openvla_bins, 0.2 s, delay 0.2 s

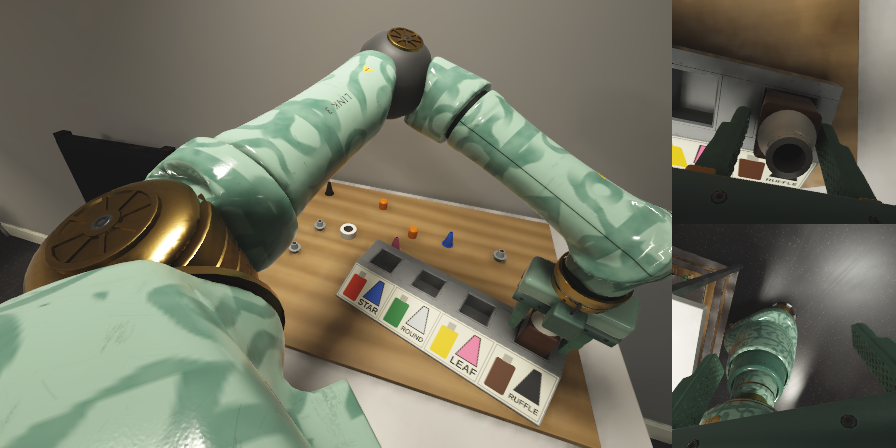R 404 330 -23, 0 74 67, 24 65 -72, 110. L 294 154 459, 8 66 75, 79 41 -45, 56. Base. Head 63 42. Camera 498, 0 -74 -67

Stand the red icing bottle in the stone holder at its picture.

128 128 128 128 128 128 255 123 106 112 128 128 128 144 128 128 128 128 128
